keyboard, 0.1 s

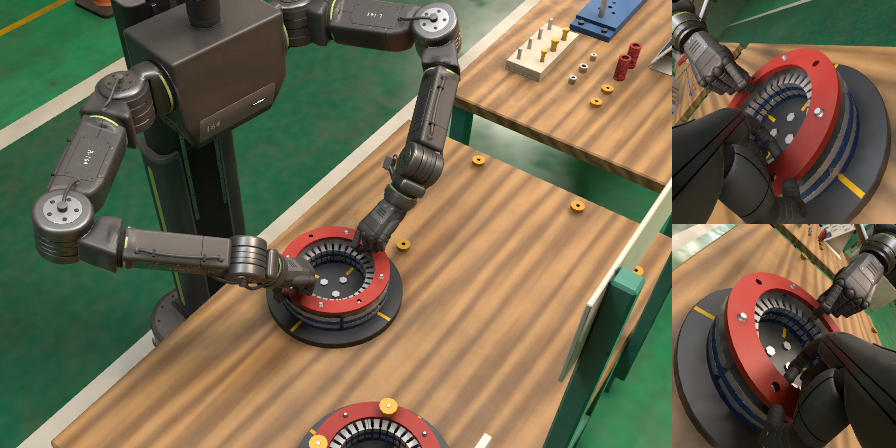R -86 1106 876, 0 100 0, 80 0 60, 14, tips 15 21 90, 15 57 92, 6 37 53, -9 36 47, -18 35 42. L 63 1105 989, 0 100 0, 80 0 60, 13, tips 14 -23 90, 14 -60 92, 5 -38 53, -9 -36 47, -18 -35 43. Base. Camera 1172, -1 72 69, 100 1 0

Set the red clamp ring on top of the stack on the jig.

R> a1 f2 x14 L> f2 x13
